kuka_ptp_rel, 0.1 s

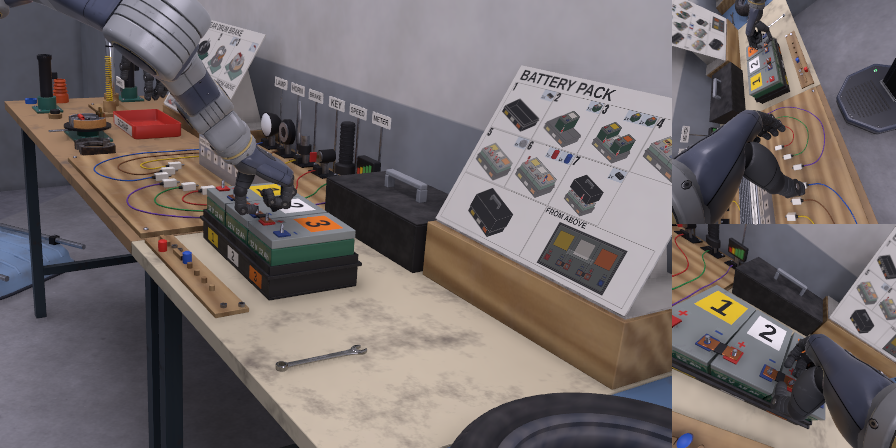R joints 60 72 -125 101 18 -41 89, 479 -207 109, 4 14 -99, 100 -6 3, 13, tips 17 27 107, 17 67 108, 7 44 74, -9 40 66, -21 39 59. L joints 68 68 -80 99 85 -88 -47, 420 270 251, -7 25 -97, -25 93 26, 85, tips 15 3 124, 21 -97 125, 4 -97 125, -12 -98 122, -27 -94 107. Torso joints 685. Base. Camera -91 -1344 534, 50 80 -32, 86 -51 6

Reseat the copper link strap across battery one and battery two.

R: PTP_REL {A1 -2.92, A2 2.43, A3 0.15, A4 0.77, A5 2.64, A6 -2.92, A7 -0.36}
R: GRIP(12.3)
L: PTP_REL {A1 -0.06, A2 0.09, A3 0.10, A4 -0.05, A5 0.10, A6 -0.07, A7 0.02}
L: GRIP(85.2)
SET_torso({t1 -0.8})
